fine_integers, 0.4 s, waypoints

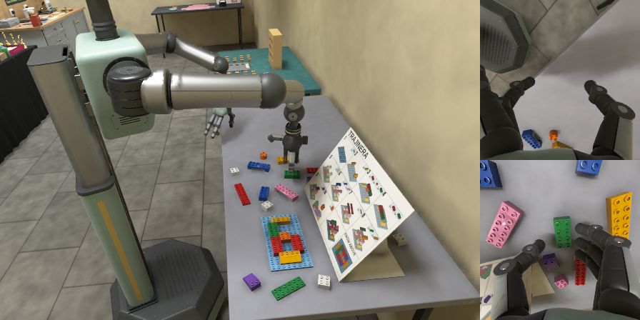R 604 -156 818, -1 1 -100, 52 86 0, 45, tips 0 -32 145, 23 31 147, 0 31 146, -23 31 146. L 476 260 819, 0 1 -100, 92 39 0, 76, tips 0 48 145, 23 -102 129, 0 -46 146, -23 -101 131. Base. Camera 38 -1030 1558, 30 77 -57, 91 -40 -6
60437,-15598,81795,-8406,-30138,-136,4540,0,-3238,14491,2303,3075,14677,0,3073,14642,-2303,3057,14640,47579,26048,81932,-17262,-26210,-112,7625,0,4761,14454,2303,-10228,12925,0,-4634,14619,-2303,-10051,13108,0,0,0

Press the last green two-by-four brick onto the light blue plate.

61142,-15075,80620,-7904,-30332,-141,4567,0,-3242,14473,2303,3079,14668,0,3024,14634,-2303,3074,14633,47558,26043,81933,-17256,-26199,-120,7620,0,4781,14453,2303,-10176,12981,0,-4671,14620,-2303,-10357,12805,13,-23,2
